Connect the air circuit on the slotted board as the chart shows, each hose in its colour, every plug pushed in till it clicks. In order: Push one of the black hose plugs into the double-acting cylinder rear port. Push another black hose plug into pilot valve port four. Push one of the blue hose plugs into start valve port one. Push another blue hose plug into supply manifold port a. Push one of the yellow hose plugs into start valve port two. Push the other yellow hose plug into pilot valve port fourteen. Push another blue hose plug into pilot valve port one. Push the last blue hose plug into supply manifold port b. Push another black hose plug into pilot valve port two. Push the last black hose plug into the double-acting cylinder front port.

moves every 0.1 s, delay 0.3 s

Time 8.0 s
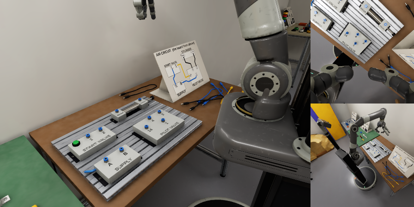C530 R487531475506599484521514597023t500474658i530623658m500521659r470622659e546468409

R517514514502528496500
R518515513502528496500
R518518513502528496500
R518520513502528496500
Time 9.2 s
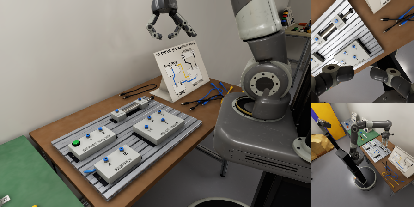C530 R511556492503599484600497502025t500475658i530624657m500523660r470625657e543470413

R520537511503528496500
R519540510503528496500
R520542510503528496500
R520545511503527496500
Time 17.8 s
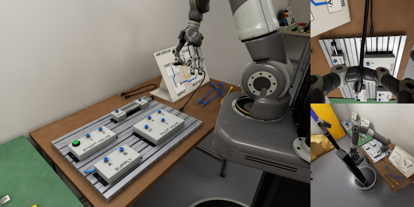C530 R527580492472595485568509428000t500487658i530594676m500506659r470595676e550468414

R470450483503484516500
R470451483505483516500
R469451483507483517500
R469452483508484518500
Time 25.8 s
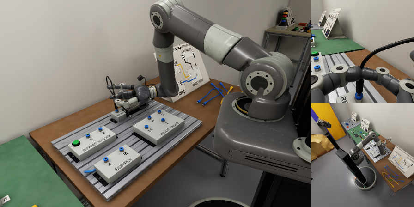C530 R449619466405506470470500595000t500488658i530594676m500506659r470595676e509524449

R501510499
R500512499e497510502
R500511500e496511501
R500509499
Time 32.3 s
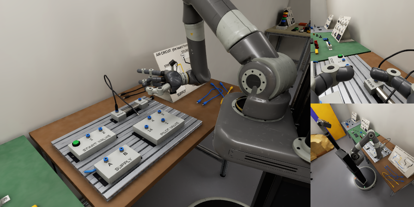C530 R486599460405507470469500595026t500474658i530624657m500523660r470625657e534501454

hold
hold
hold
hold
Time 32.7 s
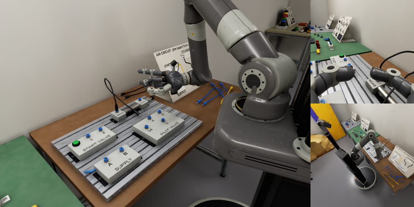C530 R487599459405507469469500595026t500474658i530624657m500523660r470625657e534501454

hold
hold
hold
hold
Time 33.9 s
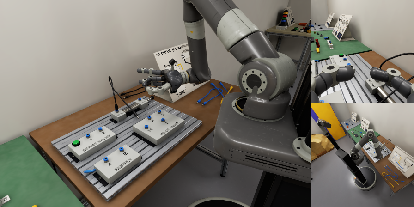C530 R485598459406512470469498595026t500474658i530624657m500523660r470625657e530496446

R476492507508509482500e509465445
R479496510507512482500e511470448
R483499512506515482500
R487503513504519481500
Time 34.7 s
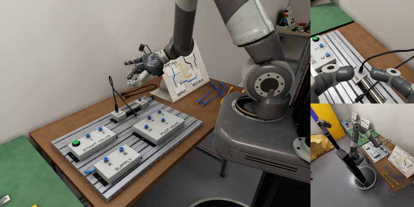C530 R467594466420561502497492600026t500474658i530624657m500523660r470625657e531473403

R513521497496525486500
R517526491495525487500
R519531488495523488500
R517534487495520490500
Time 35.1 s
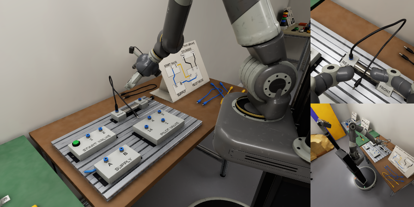C530 R470601469441577524530494595026t500474658i530624657m500523660r470625657e531471392

R513534488496516492500
R510531491497510494500
R506525495498506496500
R502517499499503498500
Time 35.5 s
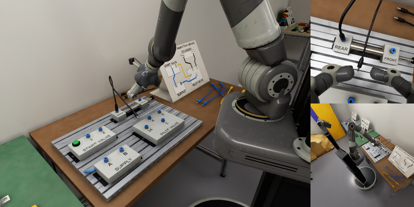C530 R478617463465588533561495579026t500474658i530624657m500523660r470625657e524476387

R500510501
hold
hold
hold
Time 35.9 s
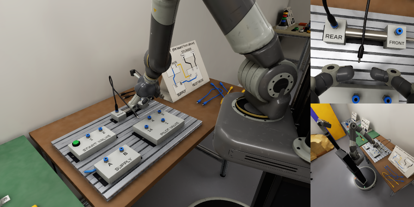C530 R480625462470590533565494576026t500474658i530624657m500523660r470625657e516482385

hold
R498504502
R495508504499500500500
R491514508499500499500
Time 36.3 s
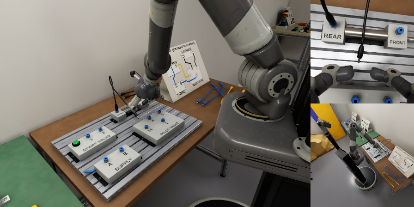C530 R479625462470590533565494576026t500474658i530624657m500523660r470625657e516482385

R488519511
R489521511
R490520509499500500500
R493516507
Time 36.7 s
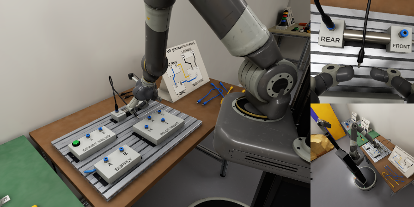C530 R476631466471590532565494576026t500474658i530624657m500523660r470625657e509488388

R496512505
R498508502
R498504501
hold
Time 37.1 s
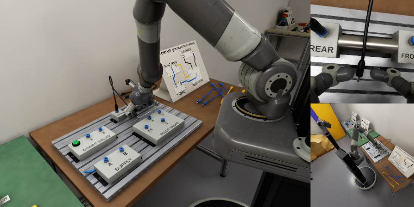C530 R473639469471591531565495576026t500474658i530624657m500523660r470625657e502496390

hold
hold
Rt500505500m500495500
hold
Rm500495500
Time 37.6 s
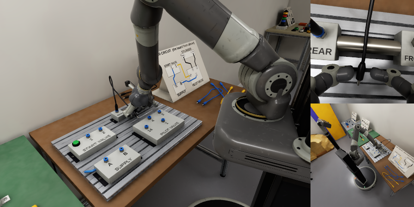C530 R472640469471590531565495576026t500474658i530624657m500523660r470625657e500497390

Rt500504500m500495500
Rm500495500
Rt500503500m500495500
Rt500504499m500495500
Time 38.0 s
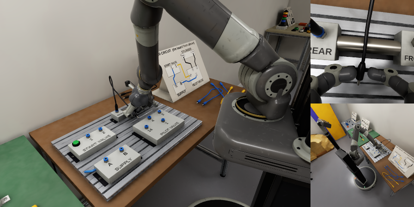C530 R472640469471590531565495576015t500479658i530624657m500518660r470625657e500497390

Rt500504499m500495500
Rt500501500m500499500
Rt500504497i500497502m500492495r500498501
Rt500509494i500494505m500484489r500495504
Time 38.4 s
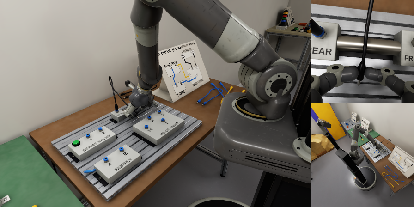C530 R472640469471590531565495576007t500482658i530624657m500513661r470625657e500497390

Rt500513491i500493506m500478485r500493506
Ri500492506r500492506
Rt500514492i500492506m500478486r500492506
Ri500492506r500492506
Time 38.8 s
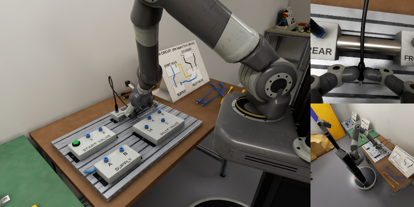C530 R472640469471590531565495576006t500483657i530620661m500512659r470621660e500497390

R500499499i500492506r500492505
R500496498r500492505
R501493498i500492506m500477485r500492505
R501487498i500492505r500492505
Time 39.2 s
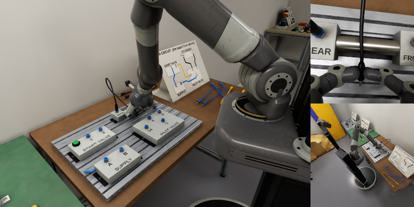C530 R473639469471590532565494576005t500483658i530617664m500512660r470611667e501497390

R501481499i500492505r500492505
R501477499i500492505r500493504
R501476499i500492505
R501480500e523480508
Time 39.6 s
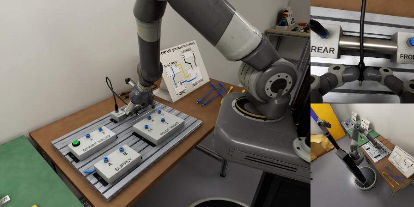C530 R473632468471590531565495576005t500483658i530607670m500512660r470600674e506491390

R500487501e516487507
R500493501
hold
hold
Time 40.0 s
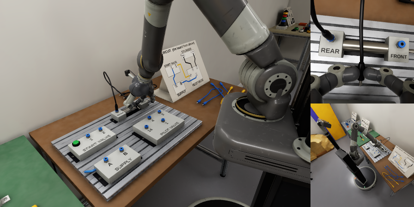C530 R473625468471590531565495576005t500483658i530600674m500512660r470598676e515482393

hold
hold
R500496499500497500500
R501492499500494500500
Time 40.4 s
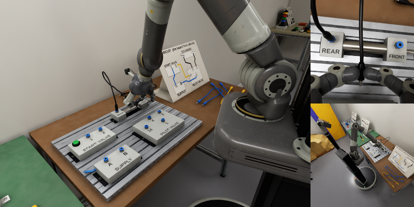C530 R473625468471591531565495576005t500483658i530600675m500512660r470597676e516482393

R503486499501490501500
R505480498501486502500
R507474497501481503500
R509470497501476503500
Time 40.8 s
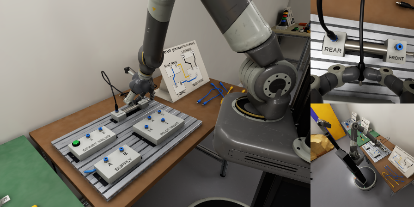C530 R474620468467590529555494583005t500483658i530600675m500512660r470597676e520479394

R511471496500474505500
R512473495500474506500
R513476494500474508500
R514481493499474510500
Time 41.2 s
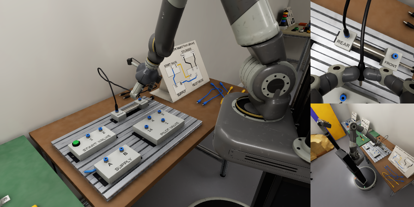C530 R477608466455587518527495596005t500483658i530600675m500512660r470597676e535470399

R515486492497476512500
R517491492496477514500
R517496492495478516500
R517500492493480517500
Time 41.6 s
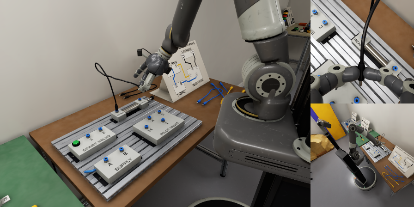C530 R483599462440580497490496599005t500483658i530600675m500512660r470597676e545467405

R516505493490483518500
R515510493489486519500
R513514494488488520500
R511517494486490521500
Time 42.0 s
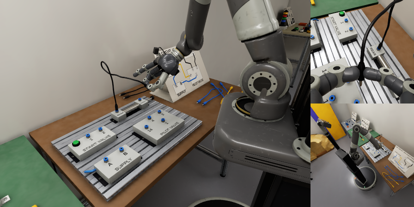C530 R490598458427561471461497592005t500483658i530600675m500512660r470597676e541474423

R507520494487493519500
R502521494489496515500
R497522492491497511500
R494522492494498507500
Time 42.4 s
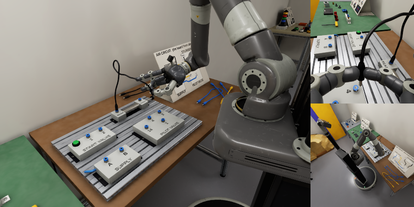C530 R494606455418529450448499585005t500483658i530600675m500512660r470597676e541492450

R492519493497500504500
R492514494e490515506
R494510495e490508501
R496507497
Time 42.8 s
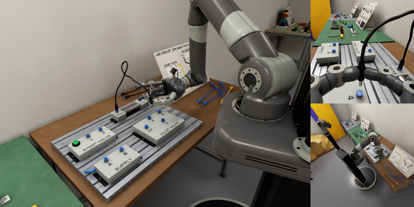C530 R492613452417517447446500584005t500483658i530600675m500512660r470597676e542507463

R498503499
hold
hold
hold
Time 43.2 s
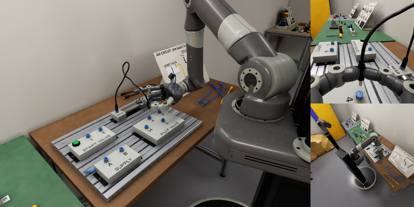C530 R490617450417517447446500584005t500483658i530600675m500512660r470597676e539510463

R501505500t500512493m500478485r500499500
R501510500t500510494m500481487
R501514500t500509495m500483489
R500515500t500508496m500484490r500498500
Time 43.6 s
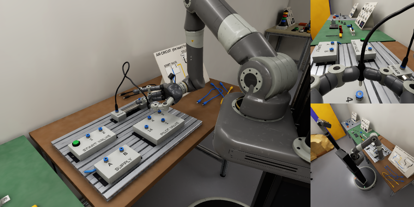C530 R490618450417517447446500584005t500483658i530600675m500512660r470597676e539510464

R498513498m500485490
R497509498t500507496m500486491
R497506498
R498504499t500506497m500487492
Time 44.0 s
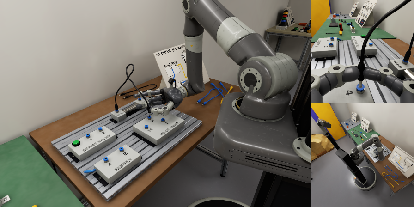C530 R490624450417516447446500584005t500483658i530600675m500512660r470594676e538516466

hold
R501502500
R503503501
R505503502
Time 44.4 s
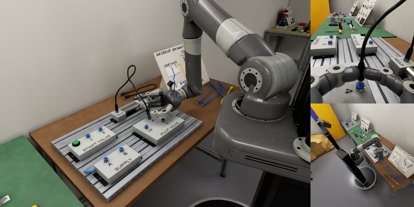C530 R489625450417517447446500584005t500483658i530600675m500512660r470594676e537517467

R504503502
R503503501
hold
R502502500
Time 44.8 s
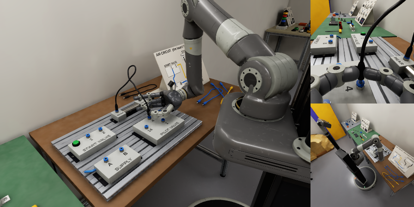C530 R490626450417517447446500584005t500483658i530600675m500512660r470594676e538518468

hold
hold
hold
hold
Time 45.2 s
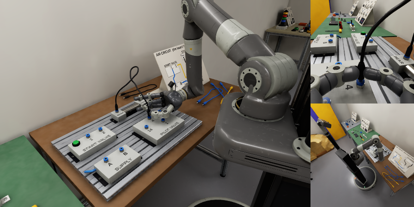C530 R490626450417517447446500584005t500483658i530600675m500512660r470594676e538518468

hold
hold
hold
R502502500501500498500t500508496i500500499m500485490r500502500
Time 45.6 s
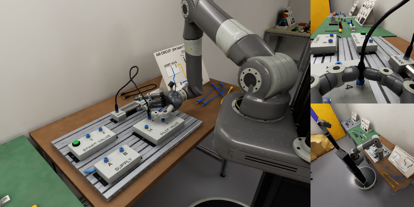C530 R490626450417517447446500584005t500483658i530600675m500512660r470594676e538518468

R502503500502500497500t500512493i500501499m500478485
R502504500502499496500t500513492i500499500m500477483
R501506500502499496500t500515492i500496501m500476483r500499500
R501508500i500496502
R502509500i500496502
